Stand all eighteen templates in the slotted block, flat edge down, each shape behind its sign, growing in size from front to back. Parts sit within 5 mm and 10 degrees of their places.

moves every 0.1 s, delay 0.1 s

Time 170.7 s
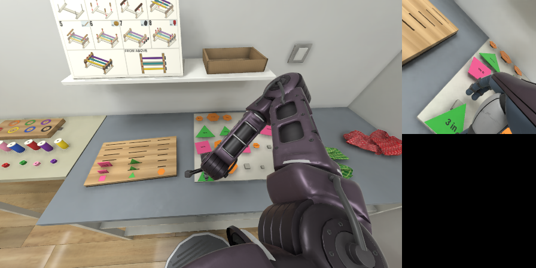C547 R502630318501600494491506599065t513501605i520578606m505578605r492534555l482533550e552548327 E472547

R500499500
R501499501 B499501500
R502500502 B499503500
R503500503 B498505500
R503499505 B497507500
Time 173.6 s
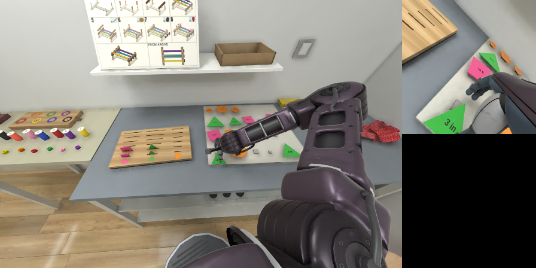C547 R518630339501600494491506599065t513501605i520578606m505578605r492534555l482533550e576547314 E472547

R500508494508506500500e498516503
R500511494507506501500e500518502
R499511497e499512502
R499510499e500510501
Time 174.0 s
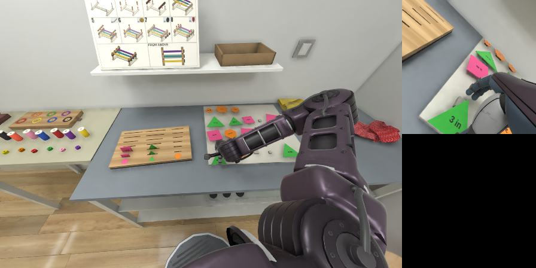C547 R518633338500600501497499600065t513501605i520578606m505578605r492534555l482533550e576552315 E472547

R499508500e500507501
R500506500e501506499
R500504499
Re502504497
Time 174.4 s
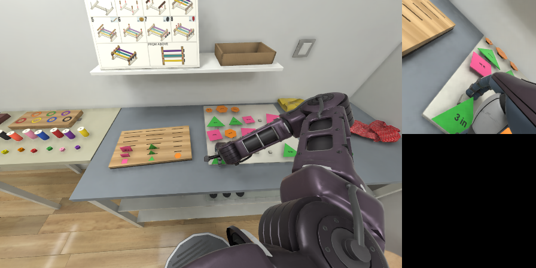C547 R518636338500600501497499600065t513501605i520578606m505578605r492534555l482533550e575554316 E472547

R499500499
hold
hold
R500500500t500511500i500489500m500489500
R500500501500499499500t500504500i500499500m500498500e503503497
